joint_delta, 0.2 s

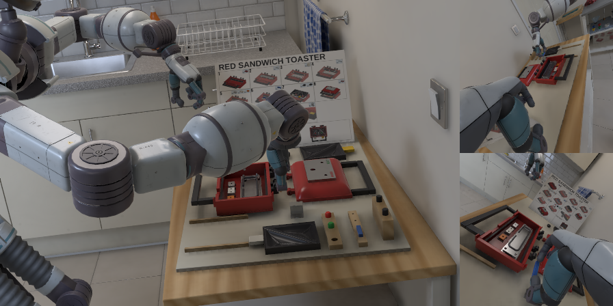R joints 98 43 -74 86 106 -68 -55, 767 -135 88, 1 1 -100, 0 100 1, 21, tips 24 28 134, 26 86 136, 9 55 81. L joints 107 91 -82 135 86 -51 4, 515 314 179, 0 -1 -100, -75 66 0, 28, tips 24 -25 134, 24 -92 136, 9 -54 92. Torso joints 436. Base. Camera 740 -1639 754, -6 93 -35, 99 2 -11

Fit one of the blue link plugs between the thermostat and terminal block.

R488518494585478530564485t501515495i502486494m500501499 L499500499500498500500501t500500500i500500500m500500500 B500500500
